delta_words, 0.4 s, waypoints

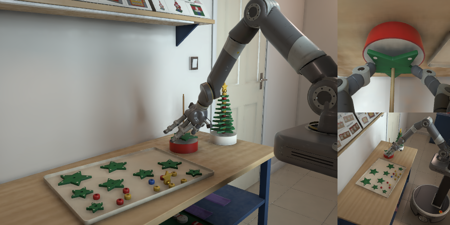R 90 387 1399, -34 83 44, -79 0 -62, 68, tips 0 -47 176, 30 123 158, 0 45 178, -30 123 159. Base. Camera 482, 0 20 98, 100 1 0

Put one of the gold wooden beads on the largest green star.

R right 7 up 17 near 8 tipaway 0 close 17t500510499i500498501m500486498r500500500 B500500500
